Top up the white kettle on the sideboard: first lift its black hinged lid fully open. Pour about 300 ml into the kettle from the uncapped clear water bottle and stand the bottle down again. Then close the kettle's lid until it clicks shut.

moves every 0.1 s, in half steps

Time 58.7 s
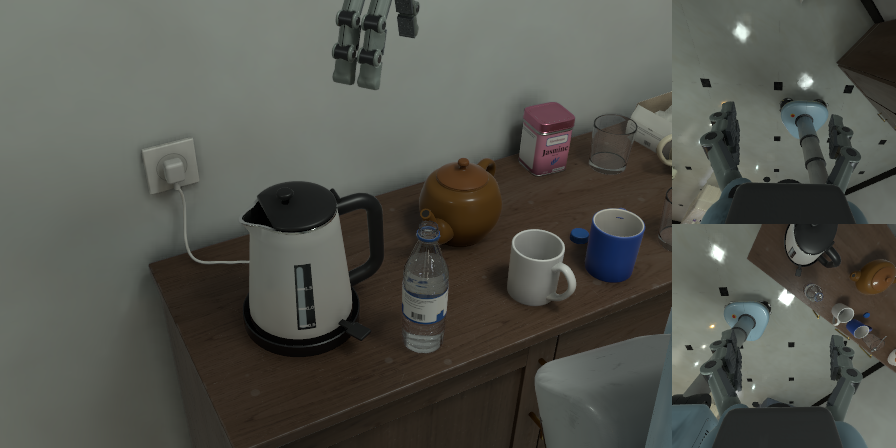C537 R510587435499600500545500589104e579497410 L390635307500600500544500590104e458603273

hold
R501504499 L501504499
R501518499e500518500 L501518499e500518500
R500536500e499536501 L500536500e500536500
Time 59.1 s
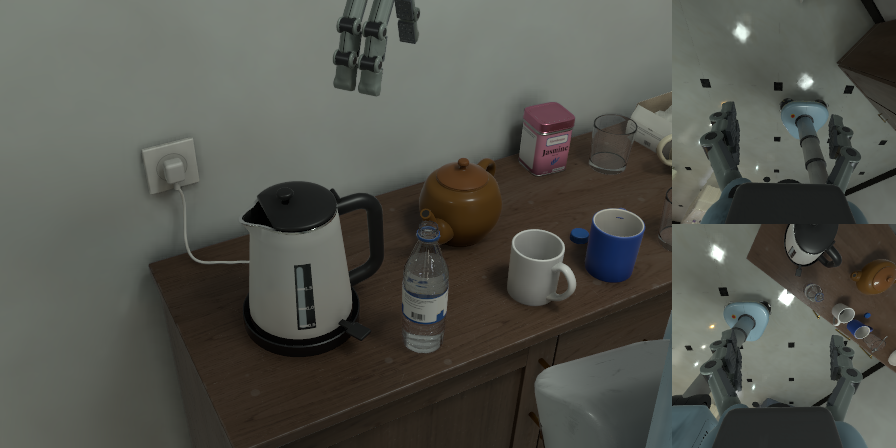C537 R510589435499600500545500589104e579498410 L391637307500600500544500590104e458604273

R500550500e499548501 L500550500e500548500
R500552500e499548504 L500552500e501548499
R501546499e500544503 L503546500e500546500
R501538499e500542500 L501538499e500542500
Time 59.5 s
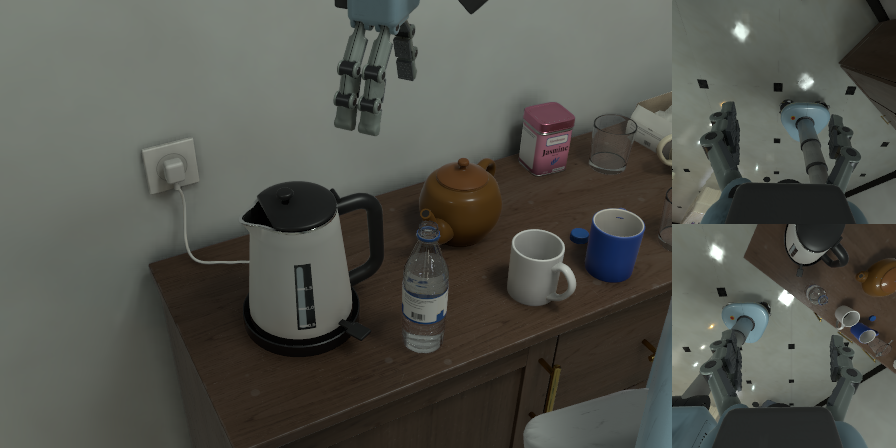C537 R510600435499600500545501589104e578508411 L391648307500600500544500590104e458614272

R501528499e503538497 L500528500e497540503
R500514500e504526496 L500514500e496526502
hold
hold
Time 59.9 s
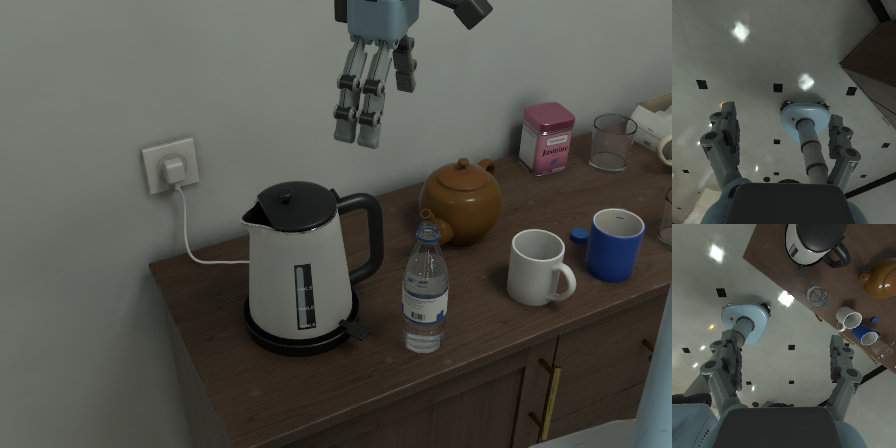C537 R510602435499600500545501589104e579514410 L390651307500600500544500590104e458619273

hold
hold
R504508504500506500500
R509518511500512500500
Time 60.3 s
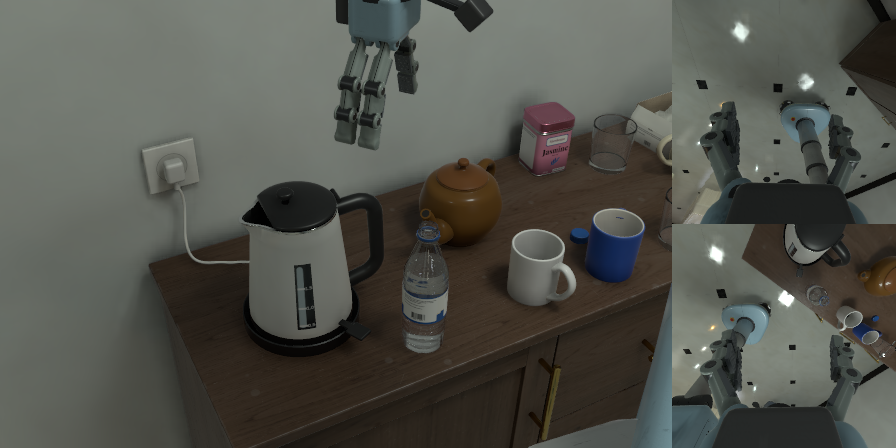C537 R511604436499600500547501588104e579514411 L390651307500600500544500590104e458619273

R517534523500522500500
R523546534500530500500
R527552538500536500500
R527554538501538499500
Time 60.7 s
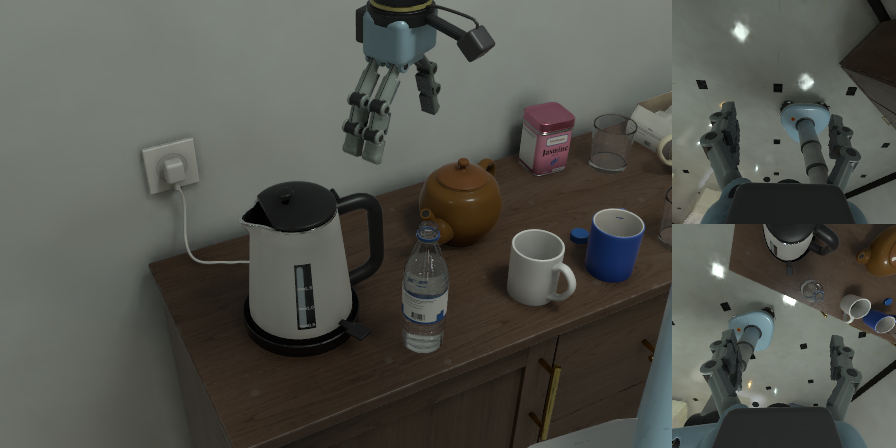C537 R515614443499600499566501575104e583523417 L391651307500600500544500590104e458619273

R527556538501538499500
R526556540501538499500
R526560540501538499500
R527562541503538500500
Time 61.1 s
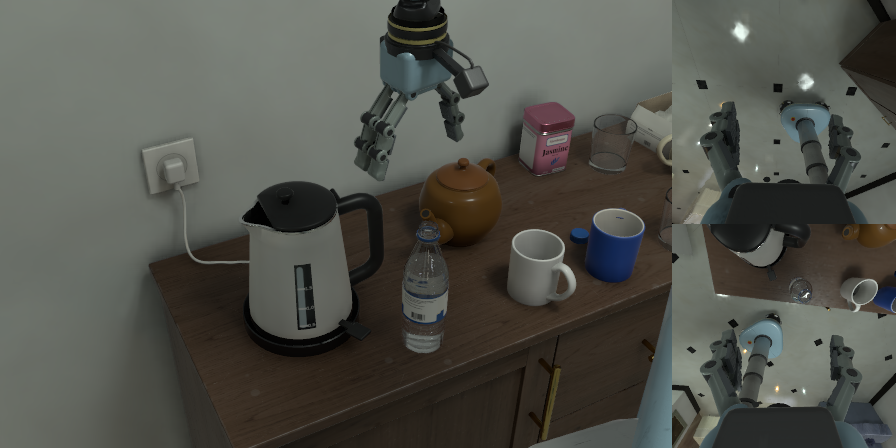C537 R521626451500600500584500554104e587533424 L390651307500600500544500590104e458619273

R527564538501538501500
R527568538500538500500
R524576536501536499500
R521580533501530499500
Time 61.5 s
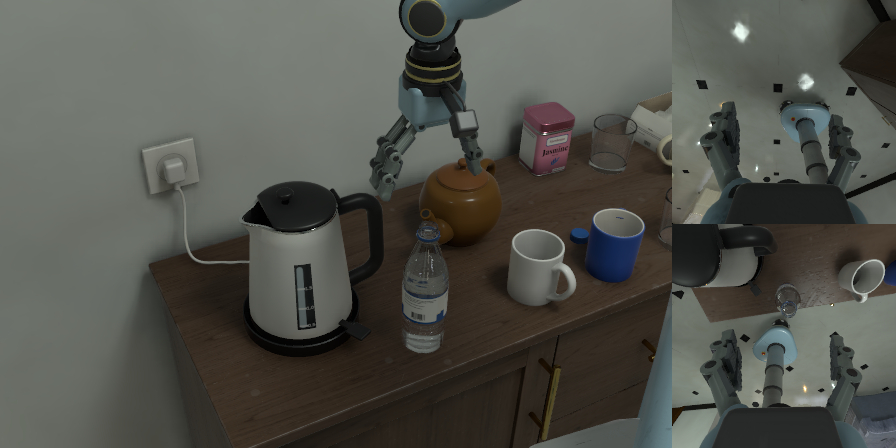C537 R526642459500600500596500529104e587543428 L391651307500600500544500590104e458619273

R514566521501520499500
R506544508
R501518501501502501500
R500504500
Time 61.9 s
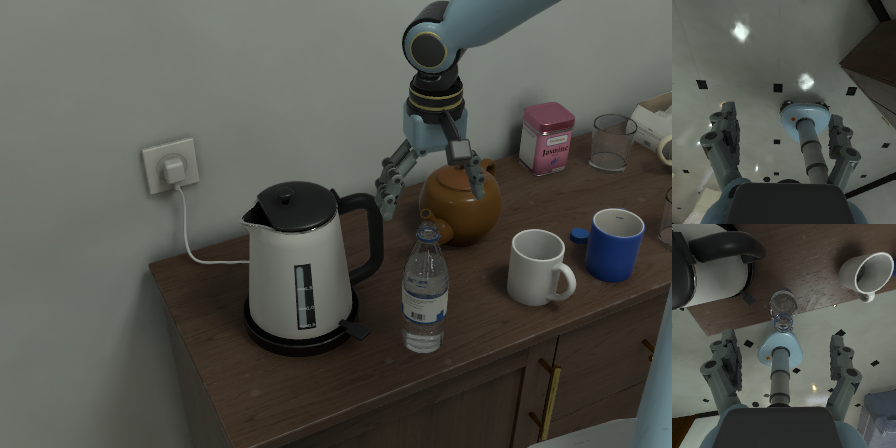C537 R527650462500600500597500523104e583546429 L390651307500600500544500590104e458619273

hold
hold
R499516499500498500460
R500536497500498500460
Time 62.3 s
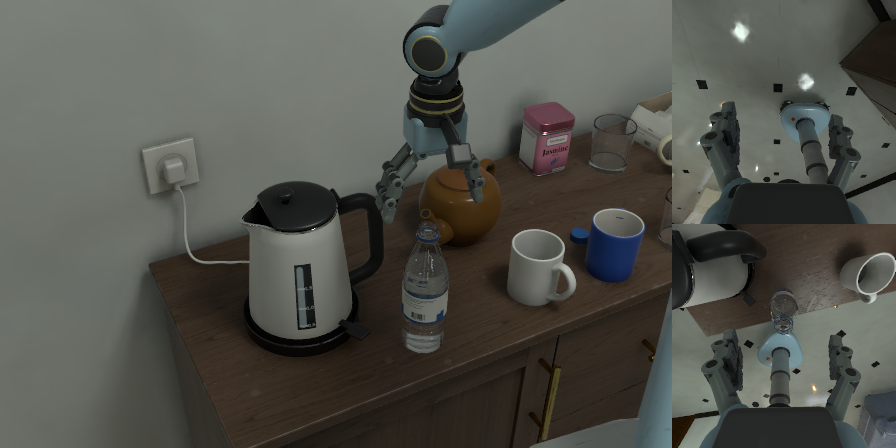C537 R527652461500600500597500523098e582546430 L391651307500600500544500590104e458619273

R500550497500500500460
R499552499501500501460
R500540500501500501460
R500526500500500500465
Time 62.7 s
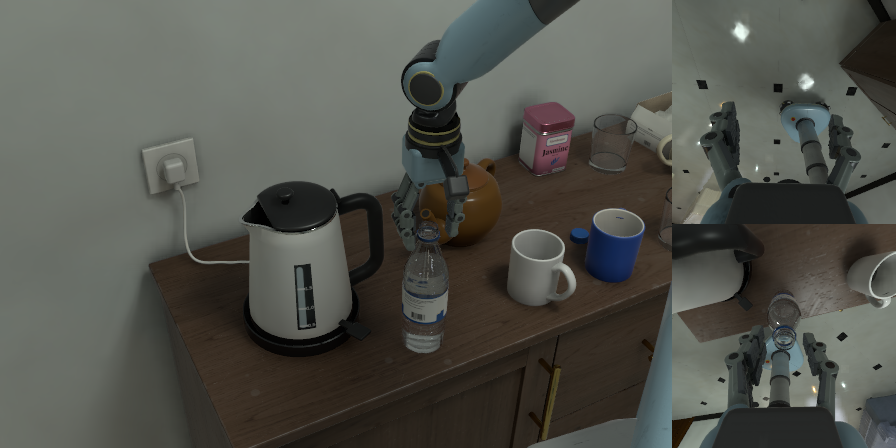C537 R527662461500600500597500523043e575548430 L390651307500600500544500590104e458619273

hold
R501502499
hold
hold
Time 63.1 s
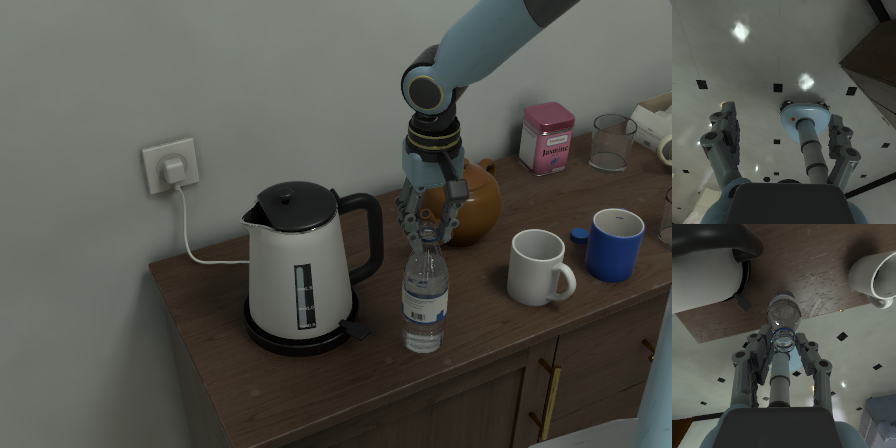C537 R527663461500600500597500523030e573549431 L391651307500600500544500590104e458619273

hold
hold
R500500500500500500493
hold
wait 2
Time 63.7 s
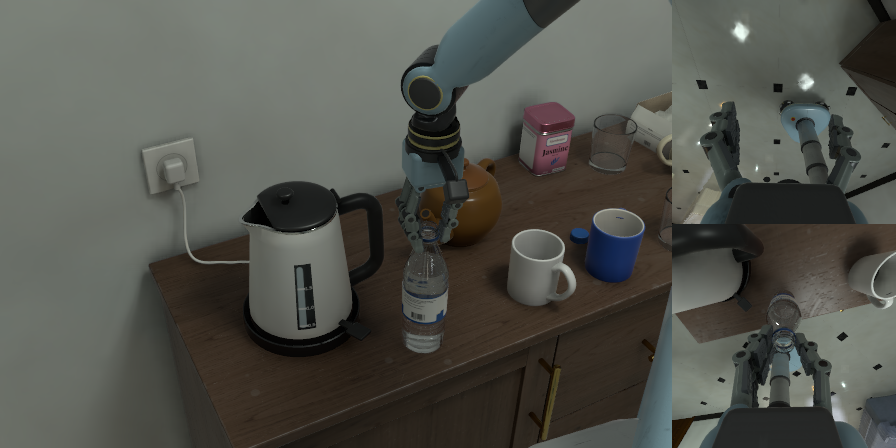C537 R527663461500600500597500523027e573549431 L391651307500600500544500590104e458619273

R500496497
R500492497
R497486494
R492484488
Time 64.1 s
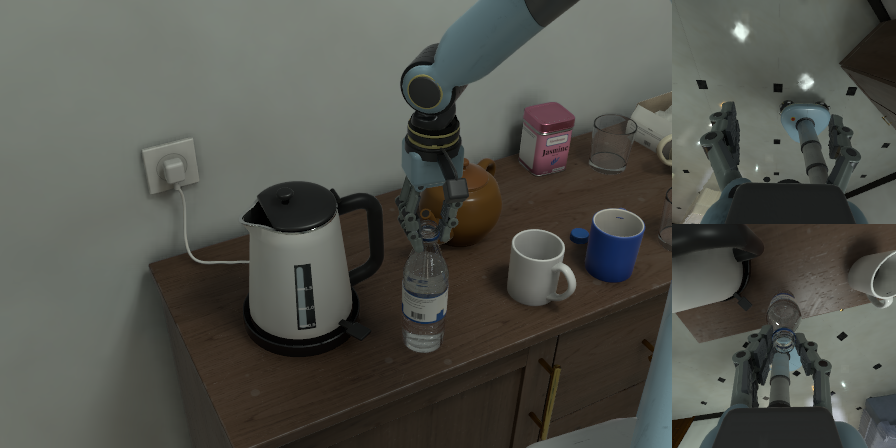C537 R527662461500600500597500523027e574548430 L390651307500600500544500590104e458619273

R488486481
R483486477
R482490475
R483498474
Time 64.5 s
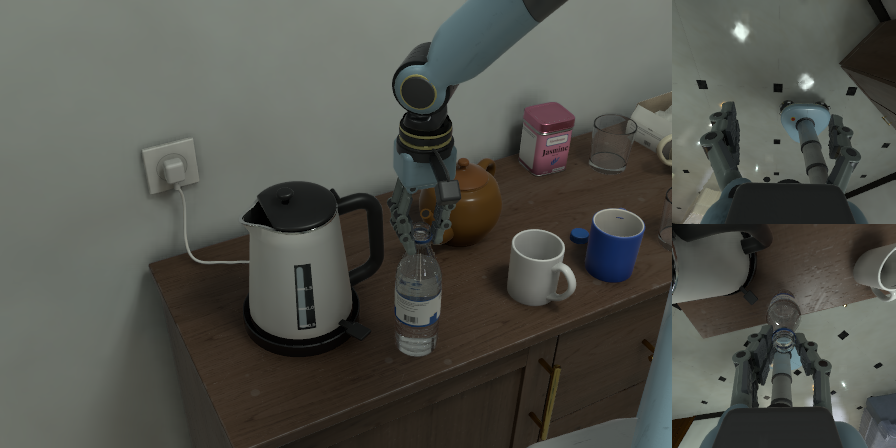C537 R524660457500600500597500523027e572546430 L390651307500600500544500590104e458619273

R488504478
R491506483
R494506492
R498506496
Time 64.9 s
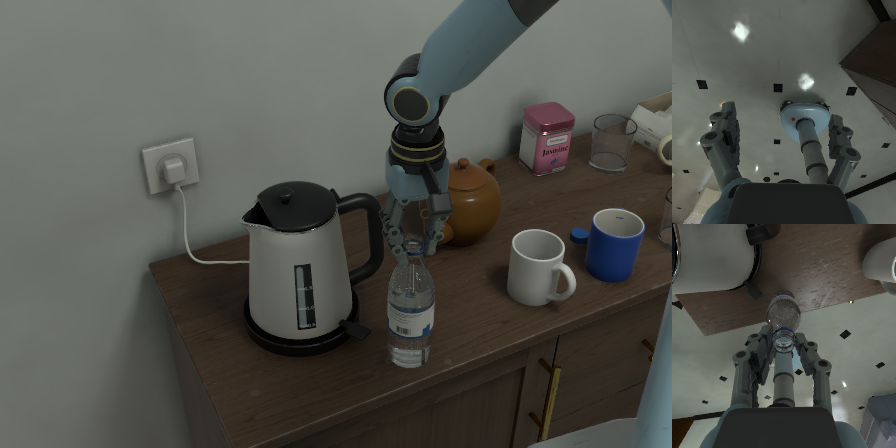C537 R522662453500600500597500523027e568545429 L390651307500600500544500590104e458619273

hold
R500498500
hold
hold
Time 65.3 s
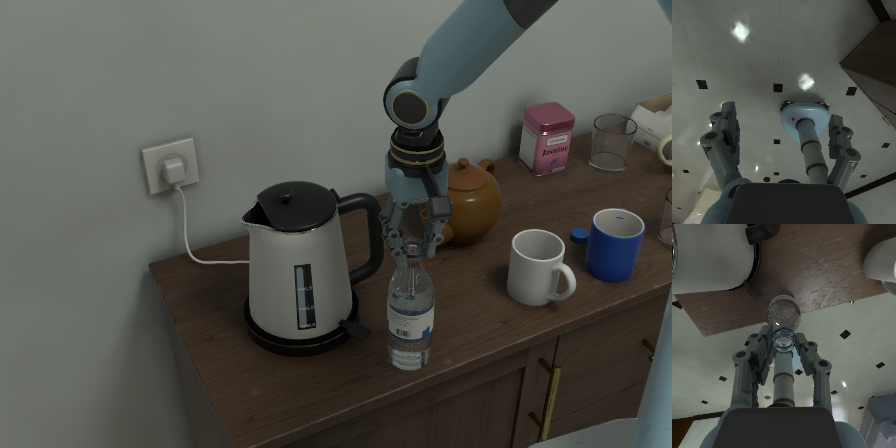C537 R521663453500600500597500523027e567545429 L391651307500600500544500590104e458619273

R501500499501500501540
R501500499501500501540
R501500499500500500540
R500500500500500500540
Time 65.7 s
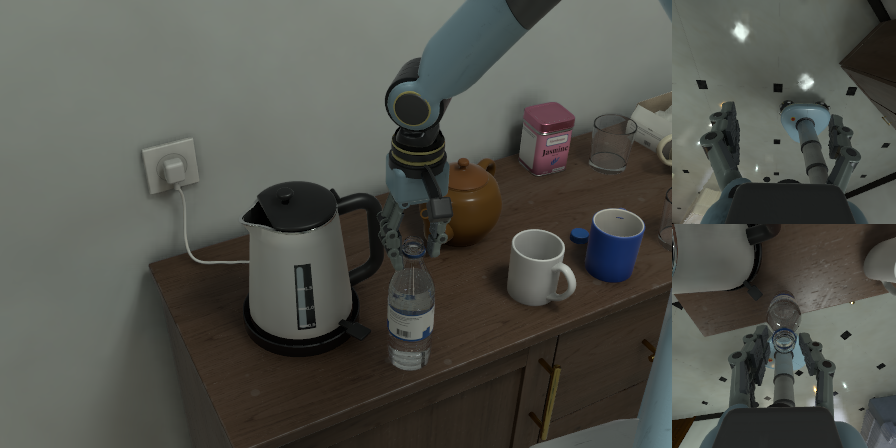C537 R522663453500600500597500523047e567546429 L391651307500600500544500590104e458619273

R500500500500500500540
R501500499500500500528
R501498499
hold
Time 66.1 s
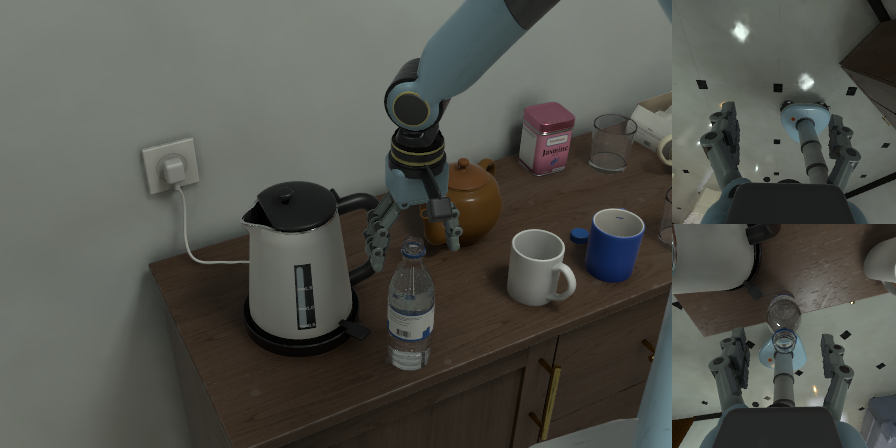C537 R521663453500600500597500523088e567546429 L391651307500600500544500590104e458619273

R500482500
R497452500
R496428502
R497420500
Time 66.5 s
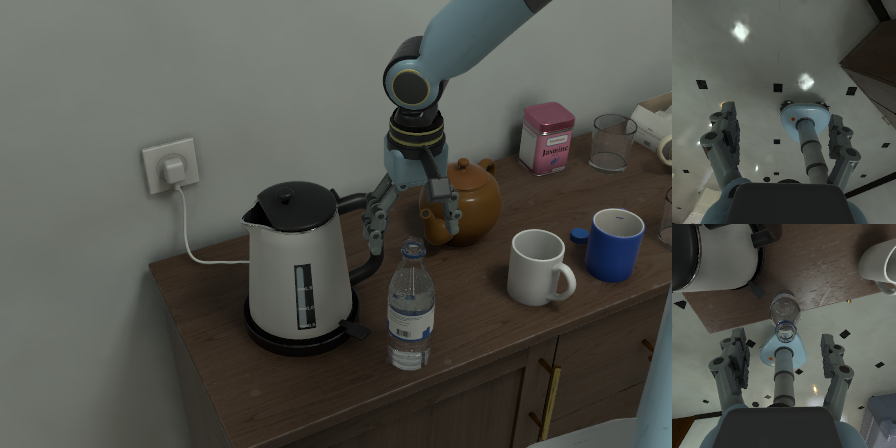C537 R521655453500600500597500523088e573542428 L390651307500600500544500590104e458619273

R499438501
R500470500
hold
L500500500
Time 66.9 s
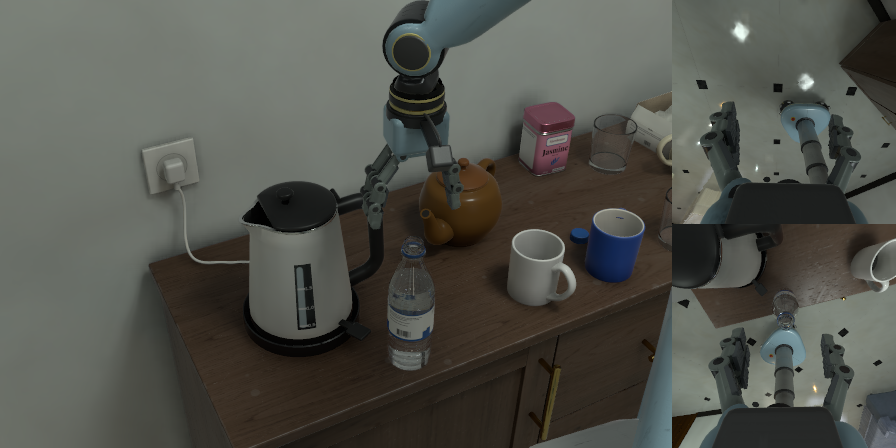C537 R521647453500600500597500523088e578540428 L390651307500600500544500590104e458619273

hold
R500498500
R499498501499504504500
R495496506496510510500
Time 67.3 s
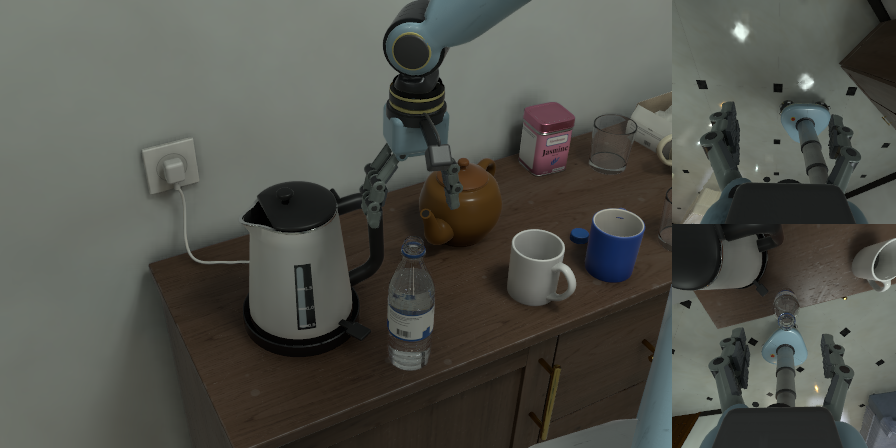C537 R520647454498600499598502521088e578540428 L390651307500600500544500590104e458619273

R491494510494518519500
R485492513490526526500
R481492518487534532500
R476490524483538536500
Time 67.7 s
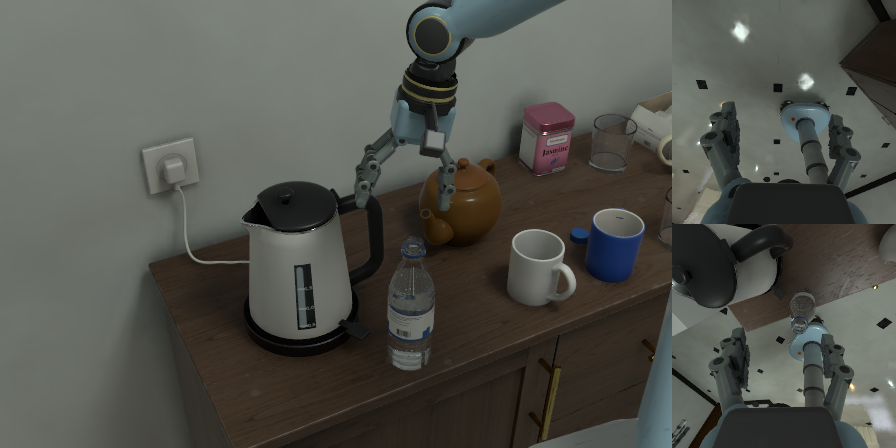C537 R517645457478597494597522500088e588546429 L391651307500600500544500590104e458619273

R473488527479542543500
R469486528475546548500
R466486531471550552500
R463486531468550552500
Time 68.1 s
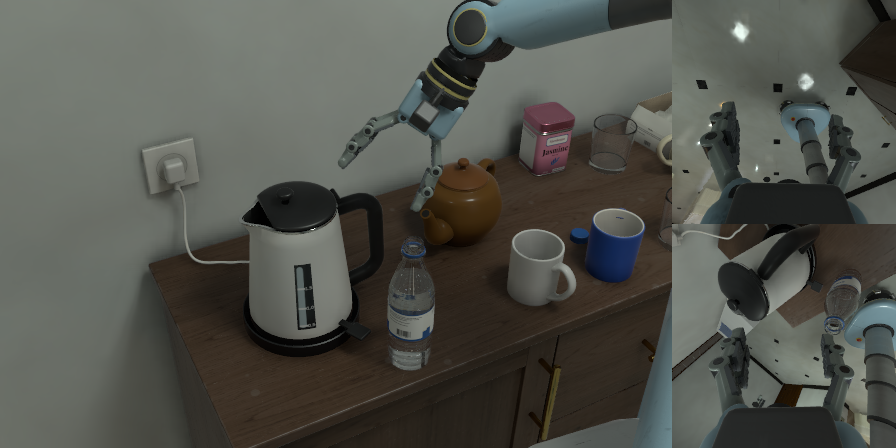C537 R510642464443582490578550462088e603563429 L391651307500600500544500590104e458619273

R459488530464548554500
R457490529461548554500
R456492527460546553500
R456494525458540548500
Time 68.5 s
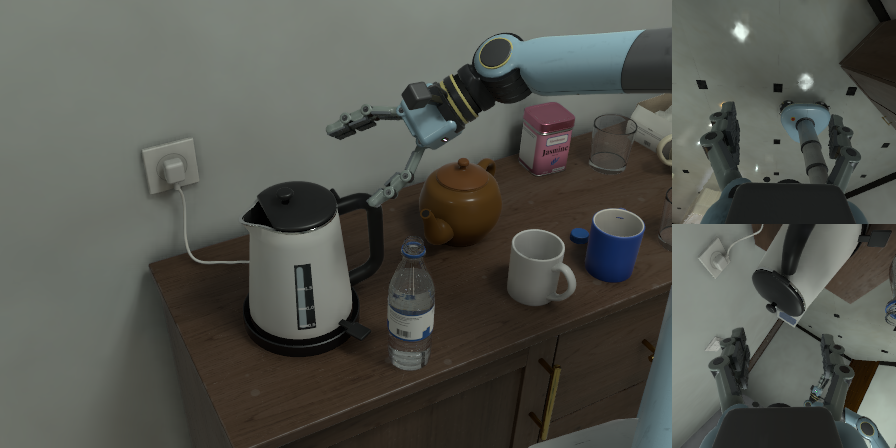C537 R501640470415552495538556426088e611586426 L390651307500600500544500590104e458619273

R456498519458536546500
R455500513462532541500
R459502509466526537500
R462502506469522531500
